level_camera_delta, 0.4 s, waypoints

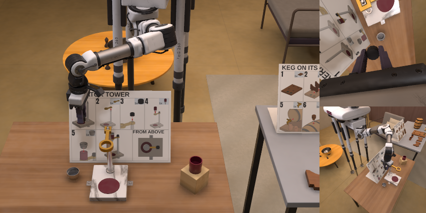R -270 1035 1354, 0 100 0, -13 0 -99, 28. Base. Camera 1314, 1 59 81, 100 -2 0

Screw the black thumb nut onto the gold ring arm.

R579498484500492500472 B499500500
